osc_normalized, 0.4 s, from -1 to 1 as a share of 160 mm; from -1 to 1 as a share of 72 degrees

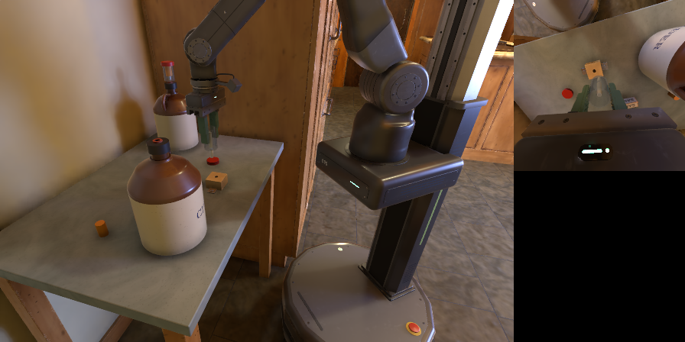R 474 -184 167, 0 0 -100, 74 67 0, 35. Camera 631 510 460, -34 -80 -50, -92 39 0

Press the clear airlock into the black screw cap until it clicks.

[0.240, 0.275, 0.474, -0.003, -0.002, 0.163, 0.64]
